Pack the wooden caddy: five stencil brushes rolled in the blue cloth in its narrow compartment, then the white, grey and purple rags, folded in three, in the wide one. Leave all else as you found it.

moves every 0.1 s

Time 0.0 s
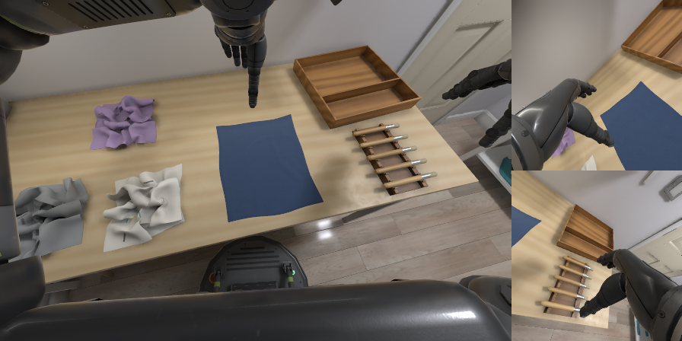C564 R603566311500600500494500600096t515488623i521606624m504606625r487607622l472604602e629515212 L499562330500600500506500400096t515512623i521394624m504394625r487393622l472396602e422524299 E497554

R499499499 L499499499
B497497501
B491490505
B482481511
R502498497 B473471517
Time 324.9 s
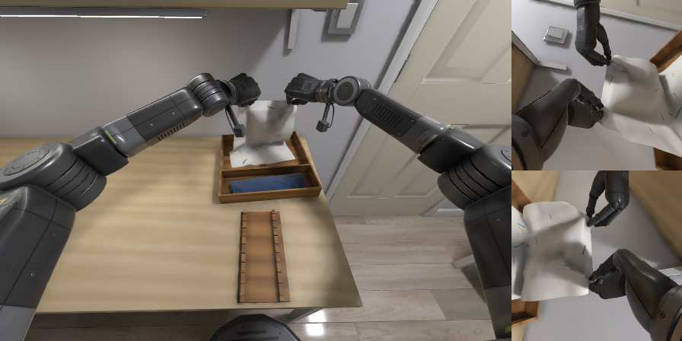C547 R533574404491566575410462523000t515536625i522550626m503550627r487547621l472549609e598557297 L494571394492566574417537458000t515460624i522446627m504450625r487453622l472451609e420558297 E497536

R502509489497500499500 L500508489
R502509489 L501509489498500499500
R501509488497500499500 L500509490498500499500
R501509488 L500508489497500500500
R502509489497500500500e506498496 L500508489497500500500
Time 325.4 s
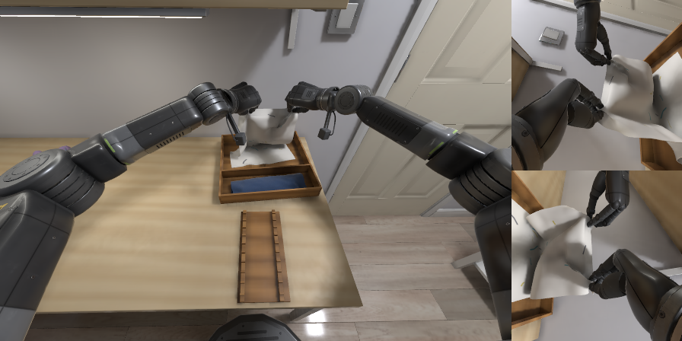C546 R534578399492569572410464524000t515536625i522550626m503550627r487547621l472549609e602557294 L495576390492569572418537456000t515460624i522446627m504450625r487453622l472451609e418561296 E497536

R502509489 L501508489
R502508489497501500500 L501509490498500500500
R501508489 L501508490498500500500
R501508489497500499500 L500508489498500500500
R501509489 L500508489498500500500
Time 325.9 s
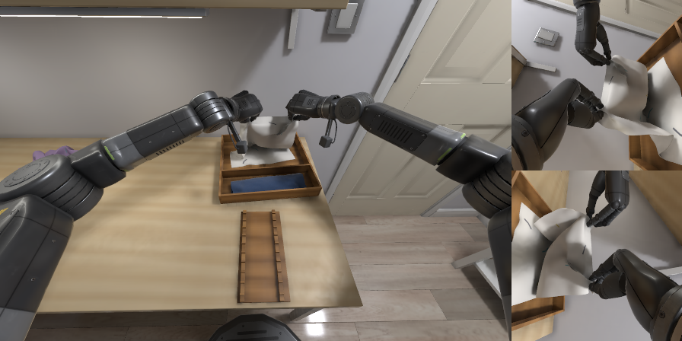C546 R535584394492572569410465526000t515536625i522550626m503550627r487547621l472549609e605556292 L496581385493572569418535455000t515460624i522446627m504450625r487453622l472451609e416564295 E497536

R502509488497500500500 L500508489497500499500
R502509488 L501509489
R502509489498500500500 L501508490498500500500
R501509489497500499500 L501508490498500500500
R501509489 L500508490497500500500
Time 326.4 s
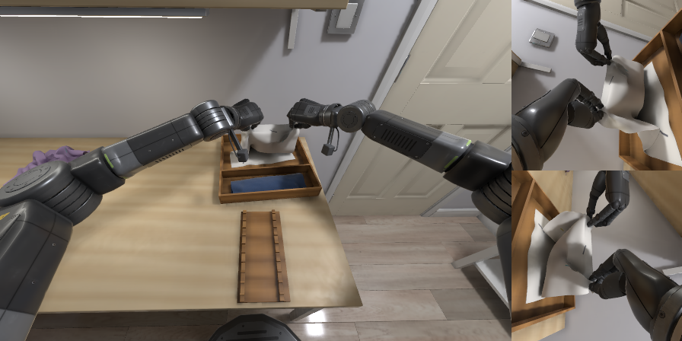C546 R536589389492574566410466527000t515536625i522550626m503550627r487547621l472549609e608557290 L497585380493574566418534454000t515460624i522446627m504450625r487453622l472451609e415566295 E497536

R501508489497500499500 L500509489e497501498
R502509489 L500509489498500500500
R502509489498500500500 L500508489498500500500
R502510488498500500500 L501509489497500500500
R501509489497500500500 L501508490
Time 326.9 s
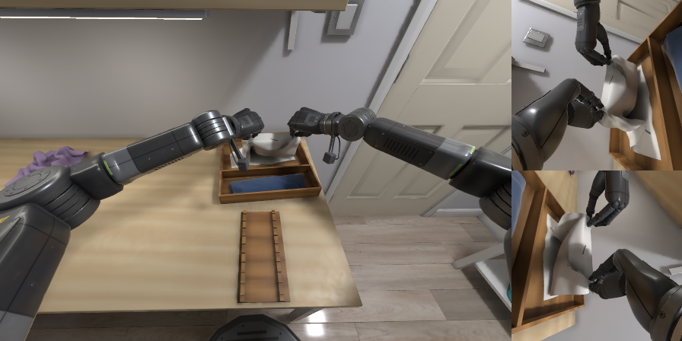C546 R536594385493577564410468528000t515536625i522550626m503550627r487547621l472549609e611558288 L497590376493577564418532453000t515460624i522445627m504450625r487453622l472451609e413568294 E497536

R501509489497500499500 L501508490498500500500
R501508491 L500507491498500500500
R501504493
L499501497
hold
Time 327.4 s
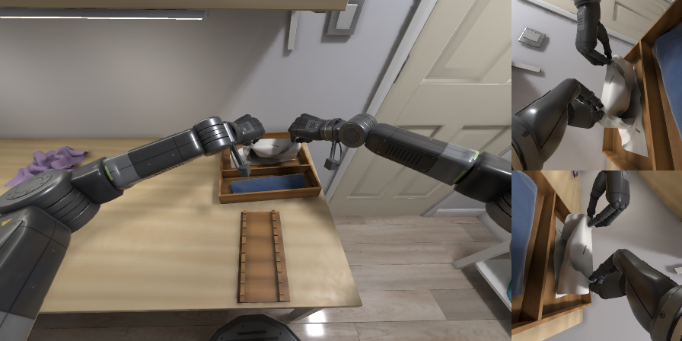C546 R537597381493579562409469529000t515536625i522550626m503550627r487547621l472549609e612559286 L498594373494579561418531452000t515460624i522445627m504450625r487453622l472451609e413570293 E497536

hold
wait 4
R499492500501501500500 L498492501502500500500
R498485501503501500500 L498485502504500500500
R498479501505500500500 L497479504505500500500
R498477501506500501500e501492500 L497478504506500501500
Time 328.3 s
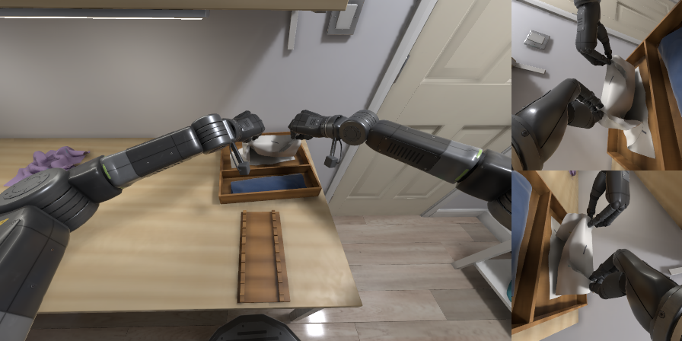C546 R537593382493577564410468529000t515536625i522550626m503550627r487547621l472549609e613558286 L498590374494576564418533453000t515460624i522446627m504450625r487453622l472451609e412569293 E497536

R498477501506500501500 L496478504506500501500
R498477501506500500500 L497478504506500501500
R497477501506500500500 L496477504506500500500
R497476501507500501500 L497477504506500500500
R497476501506500501500 L496478504506500501500
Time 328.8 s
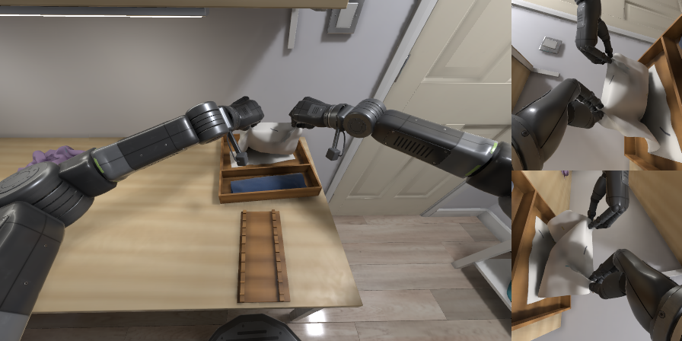C547 R536583383492571570410465525000t515536625i522550626m503550627r487547621l472549609e613554285 L497580376493570571418536456000t515460624i522446627m504450625r487453622l472451609e412566293 E497536

R498477501506500501500 L497478505506499501500
R498477501506500500500 L497478505506499501500e500491501
R497478501506500500500 L497478504506500500500e499491500
R496477501506500500500 L496478503506500500500
R495477500506500501500 L495478503506500500500
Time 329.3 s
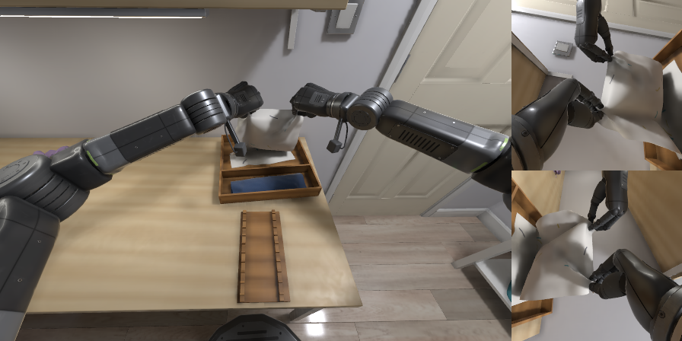C546 R535572384491562578410461521000t515536625i522550626m503550627r487547621l472549609e613552285 L495569379492562578417539460000t515460624i522446627m504450625r487453622l472451609e412562294 E497536

R495478500506501501500 L494479503506500501500
R495478501506501501500 L493478503506501501500
R494478500506501500500 L493478502506501501500
R494478500506501500500 L493479502506501500500
R493478499506502500500 L493479502506501500500
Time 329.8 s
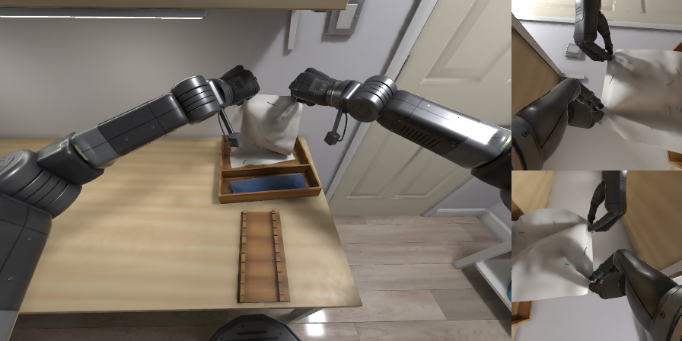C546 R532561385492554584411458518000t515536625i522550626m503550627r487547621l472549609e613552286 L493559381492554584416542465000t515460624i522446627m504450625r487453622l472451609e410559293 E497536

R493478500506502500500 L492479502506501500500
R492478500506501500500 L491479501506501501500
R492478500506501500500 L491479501506501501500
R492478500506501501500 L492478501506501500500
R493479499505501501500 L492479502505501500500
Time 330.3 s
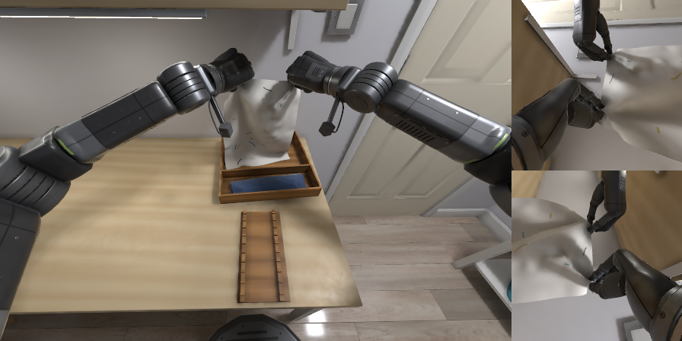C546 R529551386493546589412456516000t515536625i522550626m503550627r487547621l472549609e610553288 L489549383493546589416545471000t515460624i522446627m504450625r487453622l472451609e408556292 E497536

R493479500505501500500 L492480502505501500500
R493479500506502500500 L491479501506501501500e495490497
R493481500505501500500 L492481501505501500500
R494484499504501500500 L493484501504501500500
R497489499 L496491500
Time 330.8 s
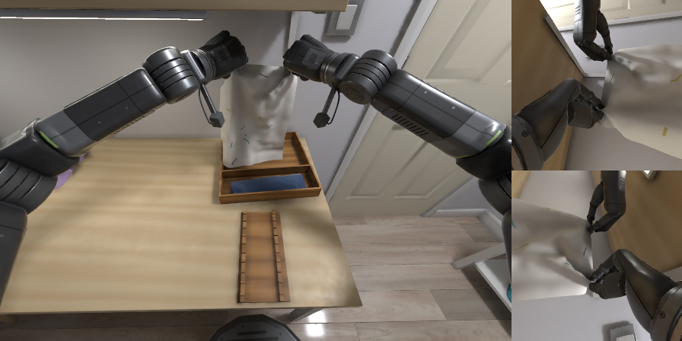C546 R526542387494539592412454514000t515536625i522550626m503550627r487547621l472549609e608553291 L486540384495539592415547476000t515460624i522446627m504450625r487453622l472451609e406553291 E497536

hold
hold
hold
L499499499501500500500
hold
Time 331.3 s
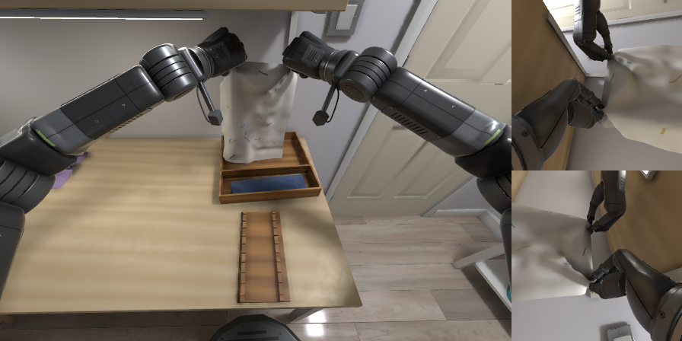C546 R526541387495538592412454514000t515536625i522550626m503550627r487547621l472549609e607553291 L486539384495538593415547477000t515460624i522446627m504450625r487453622l472451609e405553291 E497536

L499499499
B500501500
B498507500
B496516499
R497497498501500500500 L497498498500500500500 B493527498
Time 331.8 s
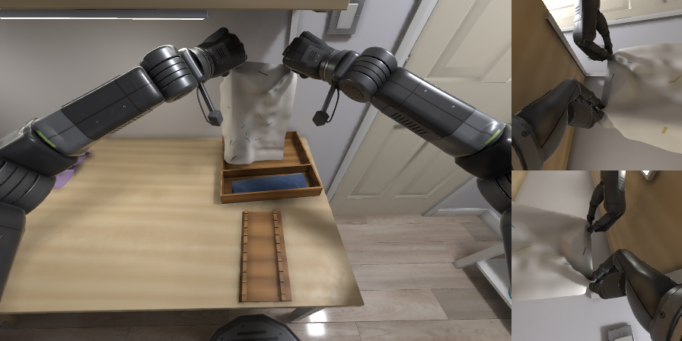C546 R525541387495538592412454514000t515536625i522550626m503550627r487547621l472549609e605553290 L486539384495537593415546477000t515460624i522446627m504450625r487453622l472451609e403553290 E497536

L494498497 B490538498
B487548498
B485555497
B484560497
B483565496
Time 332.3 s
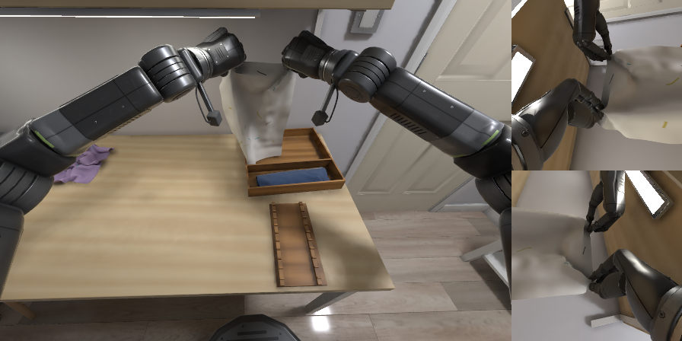C546 R525541387494537593412454513000t515536625i522550626m503550627r487547621l472549609e607553291 L485539384495537593415547477000t515460624i522446627m504450625r487453622l472451609e405553291 E497536

B483567497
B482569496
B482568497
B482567496
B484562497
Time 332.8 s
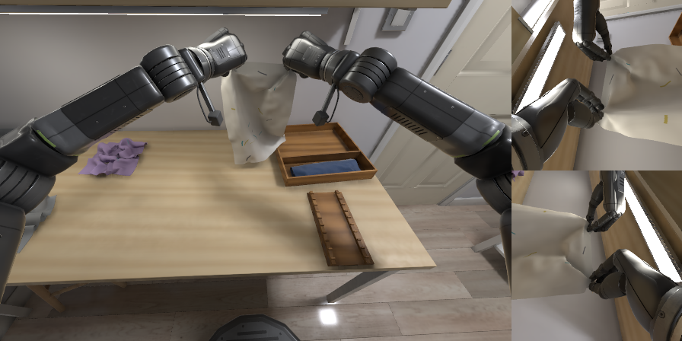C546 R526541387494537593412454513000t515536625i522550626m503550627r487547621l472549609e607553291 L486539384495537593415547477000t515460624i522446627m504450625r487453622l472451609e405553291 E497536

B486555497
B487548498
B489540498
B492530498
B495520499
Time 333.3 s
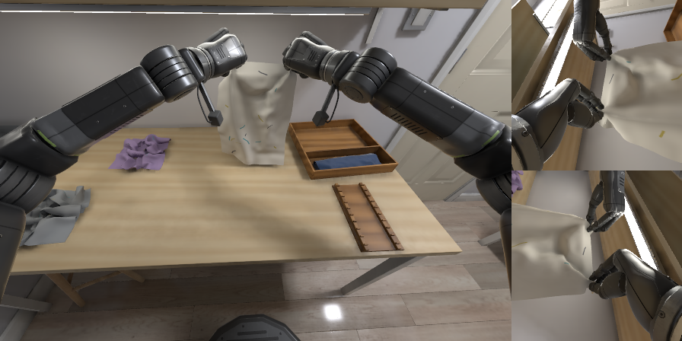C546 R526540387495537593412454513000t515536625i522550626m503550627r487547621l472549609e608553291 L486539384495537593415547477000t515460624i522446627m504450625r487453622l472451609e407553292 E497536

hold
hold
hold
hold
R498498497500500500500
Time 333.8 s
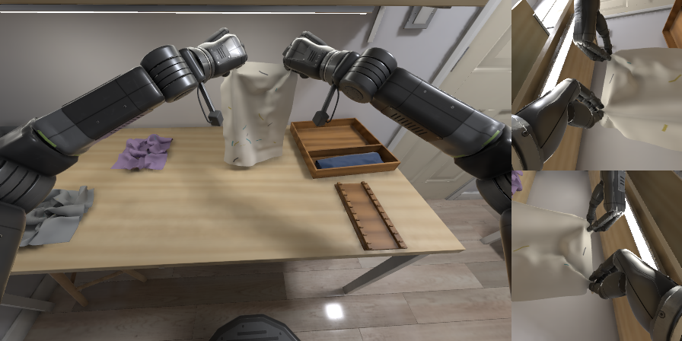C546 R526541387495537593413454514000t515536625i522550626m503550627r487547621l472549609e607553291 L486539384495537593415546477000t515460624i522446627m504450625r487453622l472451609e405553291 E497536

hold
hold
hold
hold
hold
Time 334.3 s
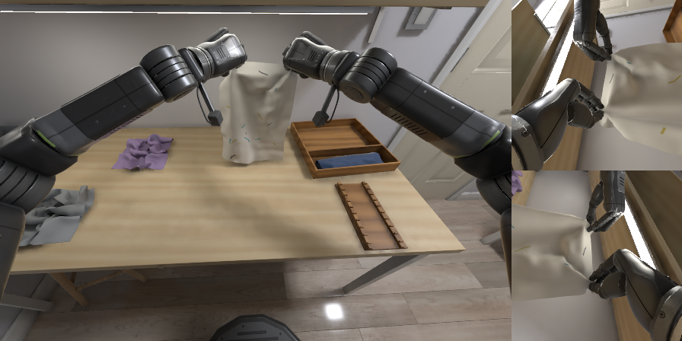C546 R526541387495538593413454514000t515536625i522550626m503550627r487547621l472549609e607553291 L486539384495537593415547477000t515460624i522446627m504450625r487453622l472451609e405553291 E497536

hold
hold
hold
hold
hold
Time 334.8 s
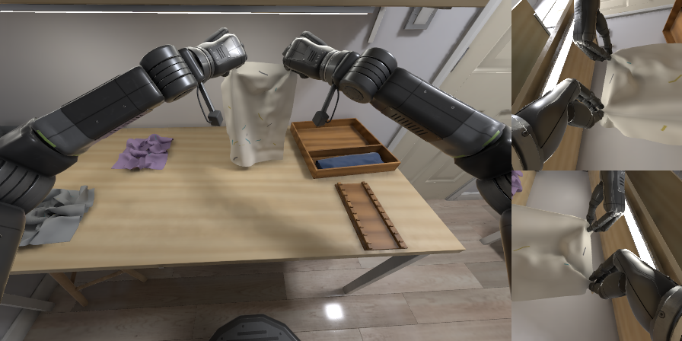C546 R526541387494538593413454514000t515536625i522550626m503550627r487547621l472549609e607553291 L486539384495537593415547477000t515460624i522446627m504450625r487453622l472451609e405553291 E497536

hold
hold
hold
hold
hold
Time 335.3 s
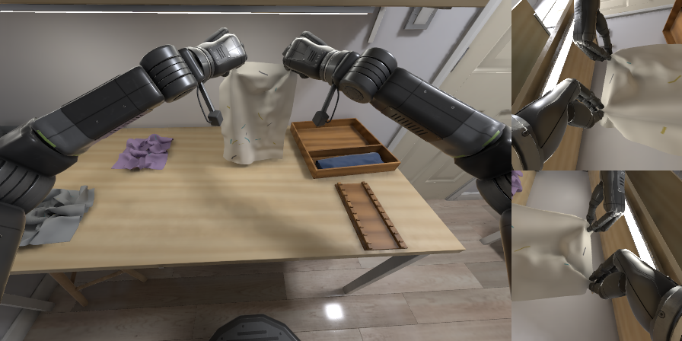C546 R526541387494538593413454514000t515536625i522550626m503550627r487547621l472549609e607553291 L486539384495537593415547477000t515460624i522446627m504450625r487453622l472451609e405553291 E497536

hold
hold
hold
hold
hold
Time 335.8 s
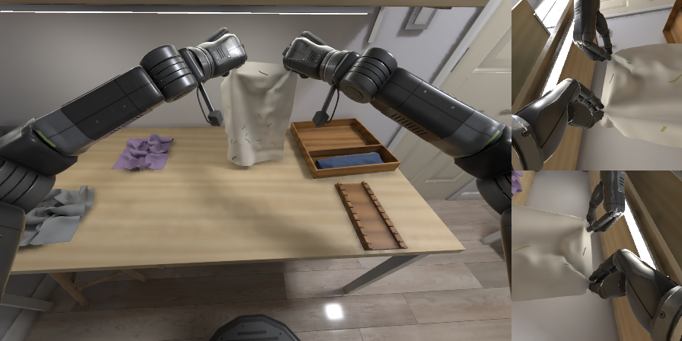C546 R526541387494538593413454514000t515536625i522550626m503550627r487547621l472549609e607553291 L486539384495537593415547477000t515460624i522446627m504450625r487453622l472451609e405553291 E497536

hold
hold
hold
hold
hold
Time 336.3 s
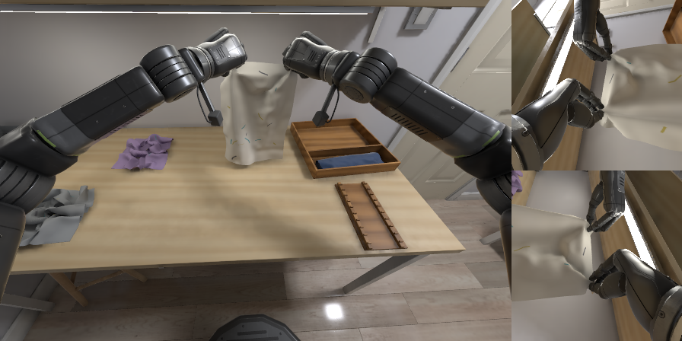C546 R526541387494538593413454514000t515536625i522550626m503550627r487547621l472549609e607553291 L486539384495537593415547477000t515460624i522446627m504450625r487453622l472451609e405553291 E497536

hold
hold
R499501492498500500500 L499501493498500500500
R500503486497500500500 L499505486497500500500
R500505480495500500500 L499507481496500500500
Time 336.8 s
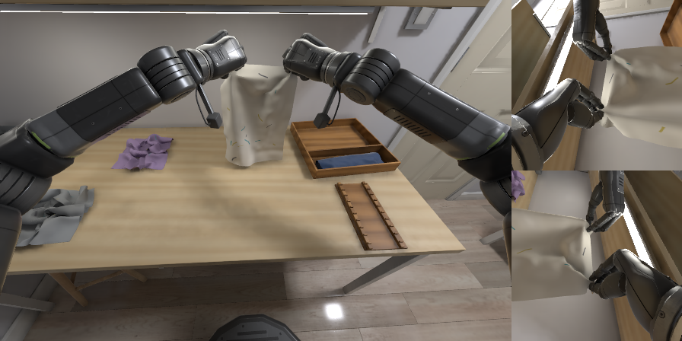C546 R526542383494540592413454515000t515536625i522550626m503550627r487547621l472549609e608553290 L486541381495540592415546476000t515460624i522446627m504450625r487453622l472451609e404553290 E497536

R500506479495500499500 L500508479495500500500
R500507479494500499500 L499508480494499500500
R500507480494500499500 L499510480494499500500
R500508480494500500500 L499510481494500500500
R500509481494500500500 L500511481494500500500
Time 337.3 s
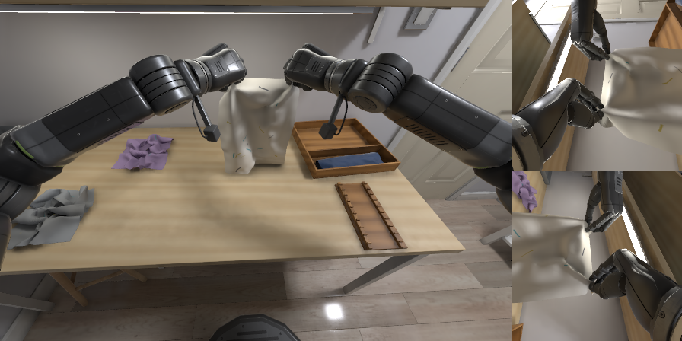C546 R526546374494549587412456519000t515536625i522550626m503550627r487547621l472549609e612553287 L486546372495548588415544471000t515460624i522446627m504450625r487453622l472451609e401554288 E497536

R500510481494500499500 L499511481494500500500
R500511482494500499500 L499512482494500499500
R500512482493500499500 L499512483494500499500
R500513483493500500500 L500513483493500500500
R501513484493500500500 L500513483493500500500
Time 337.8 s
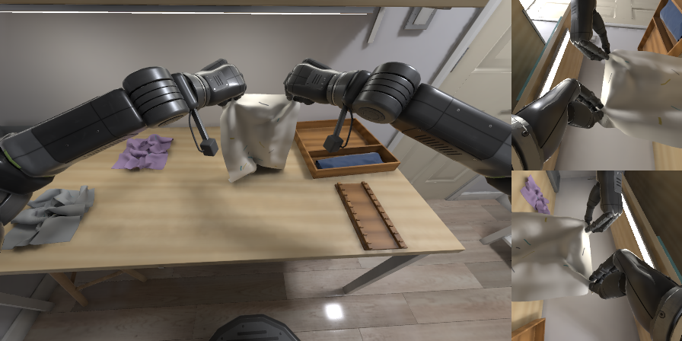C546 R526553365495558581412459523000t515536625i522550626m503550627r487547621l472549609e615554284 L486553363496557582415541467000t515460624i522446627m504450625r487453622l472451609e398555286 E497536

R501514484493500500500 L500513483493500500500
R500514484494500499500 L500514484493499500500
R500514483494500499500 L499514484493499500500e496499497
R500514484493500499500 L499514484493500500500
R500513484493500500500 L499513483493500500500
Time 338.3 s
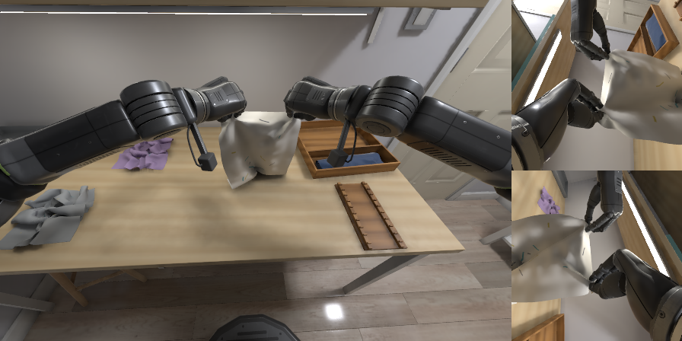C546 R526561358495567574411463528000t515536625i522550626m503550627r487547621l472549609e618555282 L486560356496566575415537462000t515460624i522446627m504450625r487453622l472451609e396555285 E497536

R500513484493500499500 L500513484494500499500
R501514484493500499500 L500514484494500499500
R501514484493500499500 L500514484493500500500
R500514484494501500500 L500514484493500500500
R500513484494500500500 L500514484493500500500
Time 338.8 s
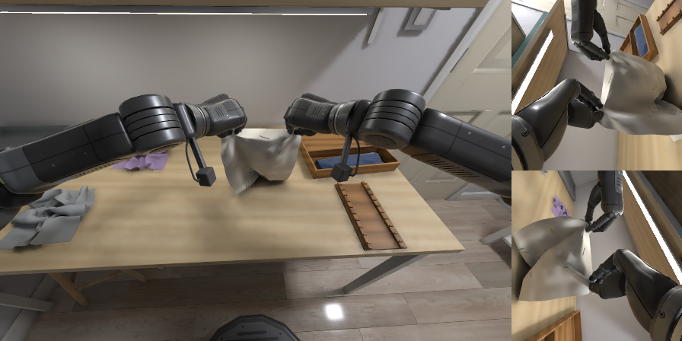C546 R526568350496574567411466532000t515536625i522550626m503550627r487547621l472549609e619556280 L487568348496574567416534458000t515460624i522446627m504450625r487453622l472451609e395557284 E497536

R500514484493500499500e504499496 L499514484493500500500
R500513484493500499500e504498496 L499513484493500500500
R500514484493500499500 L499514484493500500500
R500514484493500500500 L500514484494500500500
R501514484493500500500 L500514484494500499500
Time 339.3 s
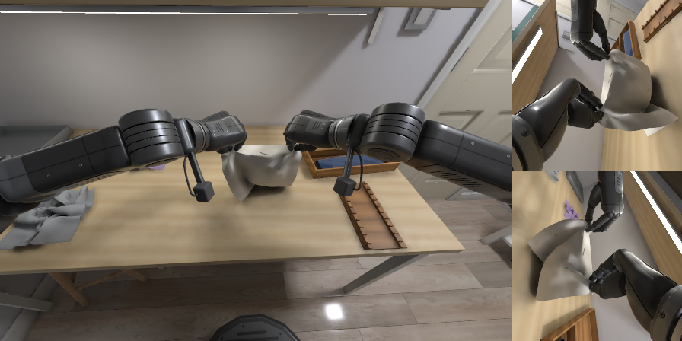C546 R527576342496582558411471535000t515536625i522550626m503550627r487547621l472549609e621556278 L487576340497581559416529455000t515460624i522446627m504450625r487453622l472451609e393559283 E497536

R501514484493500500500 L500514484493500499500
R500514484494500499500 L500514484493500500500
R500514485494500499500 L500514484493500500500
R500515484494500499500 L500515484493500500500
R501515484493500499500 L499515484494500500500
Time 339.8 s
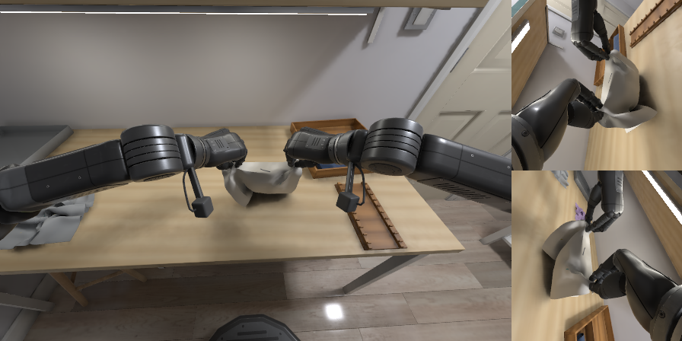C546 R527584335497587549411476538000t515536625i522550626m503550627r487547621l472549609e623557276 L487583333497587549416525452000t515460624i522446627m504450625r487453622l472451609e392562282 E497536

R500514484493500499500 L499515484494500500500e497502497
R500514485494500500500 L499515484494500500500
R501514485494501500500 L500514484494500500500
R501515484494501500500 L500515484494500500500
R501514484494500499500 L500515485494500500500
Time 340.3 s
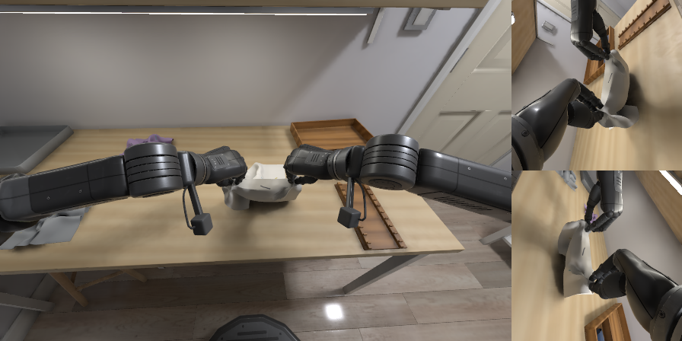C546 R527591327497592539411480541000t515536625i522550626m503550627r487547621l472549609e624559274 L487591325498592540416520449000t515460624i522446627m504450625r487453622l472451609e391564281 E497536

R500515485494500499500 L500515485494500500500
R500515485494500499500 L500515485494500499500
R500515485494500500500 L500515484494500499500
R501514485494500500500 L499515484494500500500
R501514484494500499500 L499515484494500500500
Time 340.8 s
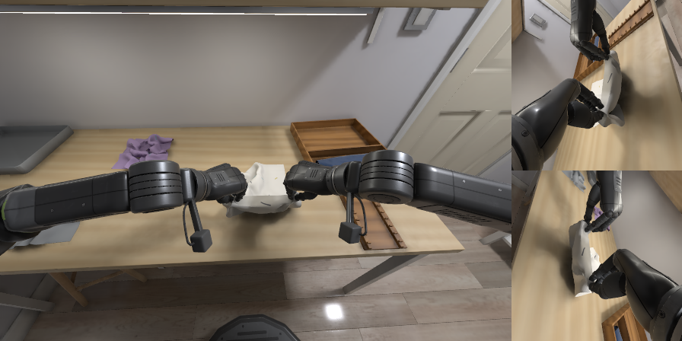C546 R527599320498596530411485542000t515536625i522550626m503550627r487547621l472549609e625561273 L487599318498595530416515448000t515460624i522446627m504450625r487453622l472451609e391567279 E497536

R501515484494500499500 L500514485494500500500
R500515485494500499500e502502498 L500515485494500500500
R501515485494500500500e501501497 L500515485494500500500
R501515485494500500500 L500516484494500500500
R501515484494500499500 L500515484494500500500
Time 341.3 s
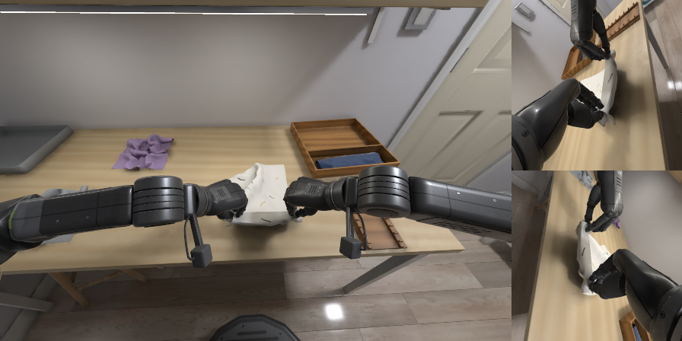C546 R528607312498598520411490544000t515536625i522550626m503550627r487547621l472549609e625563271 L488607310499598521416510446000t515460624i522446627m504450625r487453622l472451609e390571278 E497536

R500515484494500499500 L500515484494500500500
R500515485494500499500 L500515484494500499500
R500515485494500500500 L500516484493500499500
R501514485494500500500 L500515485494500500500
R501512486495500500500 L500513487495500500500e499503498
